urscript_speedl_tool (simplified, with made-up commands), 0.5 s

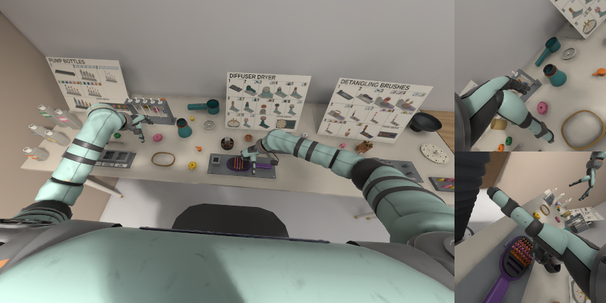R 93 652 333, 0 100 0, -100 0 10, 0, tips 104 16 34, 16 28 62, 5 30 62. L -349 521 410, 0 100 -1, -8 -1 -100, 81, tips 13 10 103, 18 -89 104, 3 -89 105. Base. Camera 723, 0 86 51, 100 0 0

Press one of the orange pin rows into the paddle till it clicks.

right: speedl(in_tool([0.000, 0.001, 0.019, -0.01, 0.00, -0.01]), a=5)
right: rq_move(252)
right: set_thumb([0.000, 0.000, 0.000])
right: set_index([0.000, 0.000, 0.000])
right: set_middle([0.000, 0.000, 0.000])
left: speedl(in_tool([0.000, 0.000, 0.000, 0.00, 0.00, 0.00]), a=5)
left: rq_move(0)
left: set_thumb([0.000, 0.000, 0.000])
left: set_index([0.000, 0.000, 0.000])
left: set_middle([0.000, 0.000, 0.000])
set_base([0.000, 0.000, 0.000])
